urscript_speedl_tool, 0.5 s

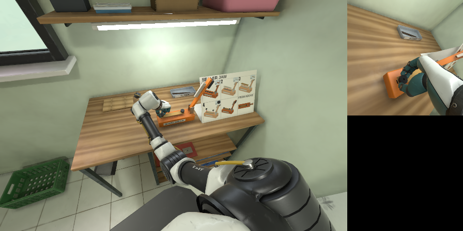R -65 567 540, -1 100 0, 51 1 86, 19, tips 16 30 124, 23 64 125, 6 64 125, -10 42 56, -22 42 51. Base. Head -34 45. Camera 1450, 1 73 68, 100 -2 0

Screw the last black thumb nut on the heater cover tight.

speedl(in_tool([-0.001, 0.001, 0.000, -0.01, 0.01, 1.23]), a=5)
rq_move(244)
set_thumb([-0.002, -0.009, 0.004])
set_index([0.001, 0.005, 0.002])
set_middle([-0.001, 0.006, 0.003])
set_ring([0.000, 0.000, 0.000])
set_little([0.000, 0.000, 0.000])
set_base([0.000, 0.000, 0.000])
set_head([0.00, 0.00])
